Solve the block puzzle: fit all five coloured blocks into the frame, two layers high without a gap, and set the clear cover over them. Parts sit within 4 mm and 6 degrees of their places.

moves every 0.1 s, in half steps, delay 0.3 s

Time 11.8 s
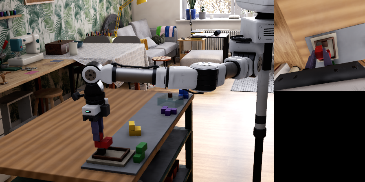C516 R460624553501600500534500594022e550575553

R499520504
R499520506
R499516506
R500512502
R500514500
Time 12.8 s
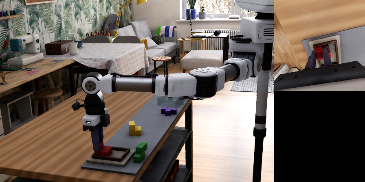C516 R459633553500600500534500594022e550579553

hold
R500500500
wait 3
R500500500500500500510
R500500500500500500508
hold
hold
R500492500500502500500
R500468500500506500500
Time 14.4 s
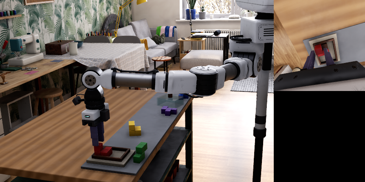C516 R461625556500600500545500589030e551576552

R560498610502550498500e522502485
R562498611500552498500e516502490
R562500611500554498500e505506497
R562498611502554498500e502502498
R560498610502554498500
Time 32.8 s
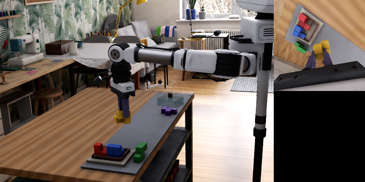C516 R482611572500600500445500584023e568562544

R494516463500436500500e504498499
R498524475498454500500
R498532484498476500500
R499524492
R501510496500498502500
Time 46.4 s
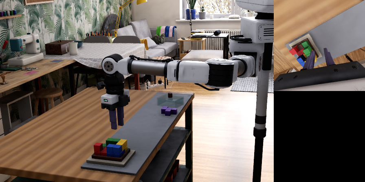C516 R479621579499600500561501579031e563569545

R561500604502542500539e489498506
R561500604502542498500e482498509
R561500606502542498500e473496516
R561500606500542498500e467500519
R561500604500540500500e459494528
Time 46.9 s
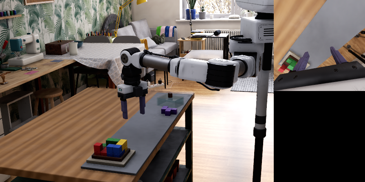C516 R495621608499600500587501550090e561569546

R559498602500540500500
R559498602502540500500
R561500604502542498500
R561500604500540498500e437494557
R561502604500538498500e435488565
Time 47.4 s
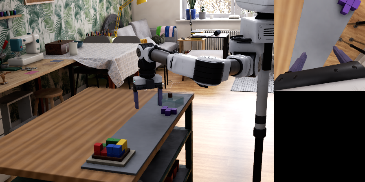C516 R509621632499600499598501520090e550568553

R561504604500536500500
R556512596502536500500
R547520580502536500500
R534532558502530498500
R521540536500518498500e477512533
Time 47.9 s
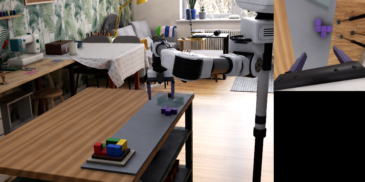C516 R524621658500600499599500486090e534567570

R510536516500506500500e489508519
R503518505e495508503
Re500504500
hold
hold
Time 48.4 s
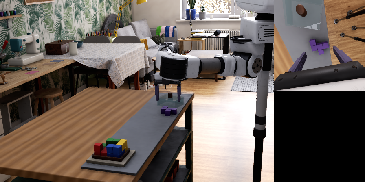C516 R530629669500600500595500470090e528570578

hold
hold
hold
R500514498
R501526496500502500500
R501534496
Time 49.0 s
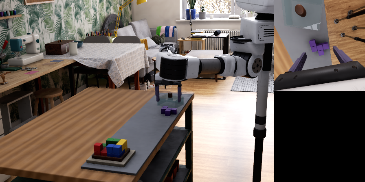C516 R530629669500600500595500470090e528570578

R500530498
R500530498
R500526500
R502518500
hold
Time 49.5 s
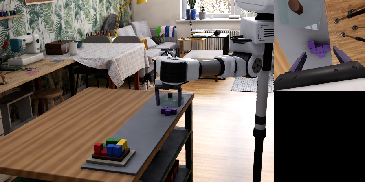C516 R530635668500600500595500469090e528574578

R500500500
hold
R500500500500500500472
R500500500
hold
hold
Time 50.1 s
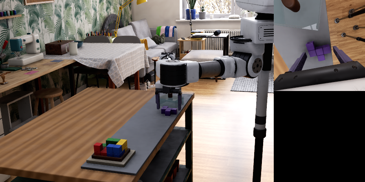C516 R530638668500600500595500469090e528575578

hold
hold
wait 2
R500474500
R498446500
R495414495e507456493
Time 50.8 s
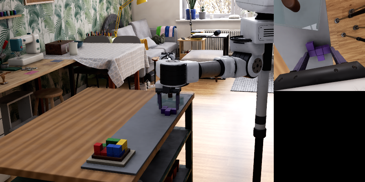C516 R530638668500600500595500469071e528575578

R490402484e515450484
R476408460e530456462
R461430435e543480442
R448456413e556496426
R444478404e560508424
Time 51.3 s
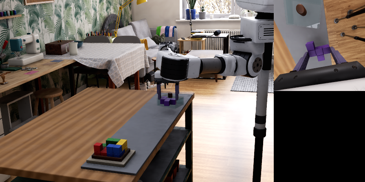C516 R529621666500600500595500469071e531566574

R442494400500502500500e561516430
R442500400e558522440
R442500400e554518450
R442500400e551512457
R442500400e548514461
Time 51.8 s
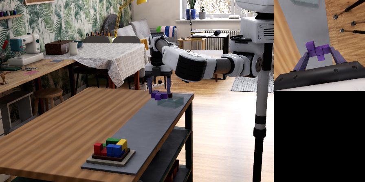C516 R516613644500600501595500468071e546568557

R442502400e541512470
R442502400e536510475
R442502400e531504480
R442502400500502500500e531486482
R443500398e526470488
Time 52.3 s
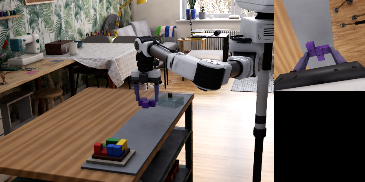C516 R500613616500600500595500468071e557572548

R441500398e517478493
R442500400e507494497
R440502400e500502500
R442500400e493502503
R442502400e489504506
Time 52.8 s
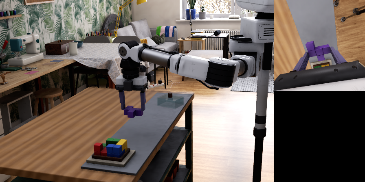C516 R488613593501600501594500467071e563569545

R442504402498502502500e480502511
R444514404e474506514
R446522413e473508516
R463532438e476512513
R479538466
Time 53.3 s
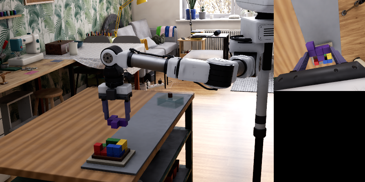C516 R473614568500600501594500466071e559570547

R491526491
hold
hold
hold
hold
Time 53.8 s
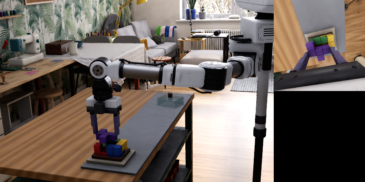C516 R467620557500600500594500466071e556573549

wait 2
R500502500
R500506502
R500510502
R500512502
R500512500
R500512500
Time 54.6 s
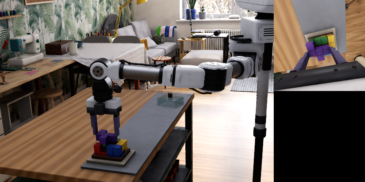C516 R467621557500600500594500466071e556573549

R500512500
R500514500
R500514500
R500512500
R500512502
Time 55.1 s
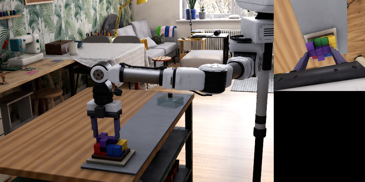C516 R467625557500600500594500466071e556575548

R500512502
R500510500500502500510
R500504500500502500508
hold
hold
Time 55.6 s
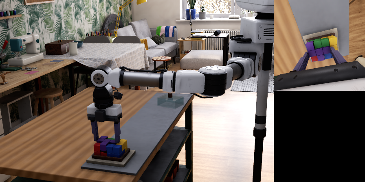C516 R467628557500600500594500466071e557577548

hold
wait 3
R506482515
R515464535e509480495
R533462566e516478490
R545476590e520484489
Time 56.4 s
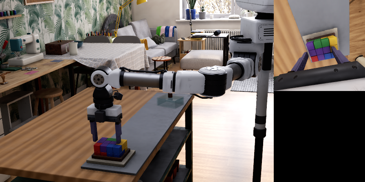C516 R467628557500600500594500465079e557576548

R553488607e520496489
R552494611502500500467e511498494
R554498611e502498498
R554500611e498496502
R554500611
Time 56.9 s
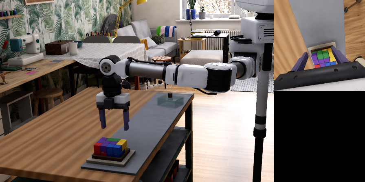C516 R477621580499600500594500465079e561573546

R554500611
R554500611e473496518
R554500611e468492521
R554498611e464492525
R554498611e457492532
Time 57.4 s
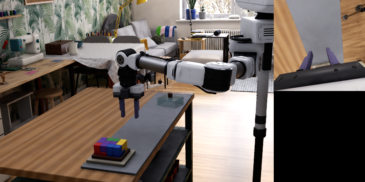C516 R489621605499600500594501465046e558573547

R552500609
R552500609
R554500609e443488554
R554498611
R554498609
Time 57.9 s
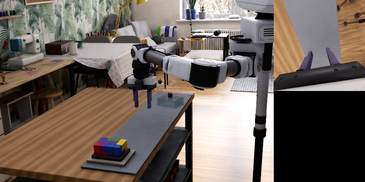C516 R503621632499600500594501465046e547571556

R552500609
R552500609e440484586
R552500611
R554500609500500500500
R552500609e450492606
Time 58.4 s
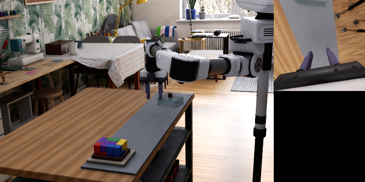C516 R516621660500600500594500465046e532568573

R552500609e457488611
R551502605e466488614
R543506588e476496591
R529508563e486500569
R515506533
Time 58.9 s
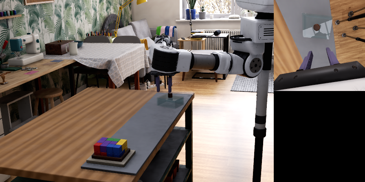C516 R529621688500600500594500465046e520564600

R506502511500500500500
hold
R500500500
hold
hold
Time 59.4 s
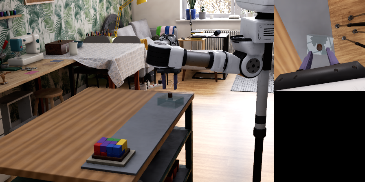C516 R534622699500600500594500466046e518564610

hold
R500512502
R499526504
R501534504
R500534502
R502532500
R500530498
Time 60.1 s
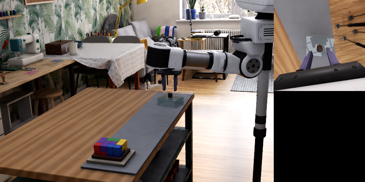C516 R534627700500600500594500466046e517566611

R502520500
R500508500
hold
R500500500500500500466
hold
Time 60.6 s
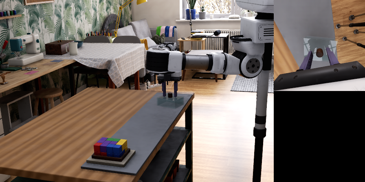C516 R534632699500600500594500466046e517570611

hold
hold
hold
hold
hold
hold
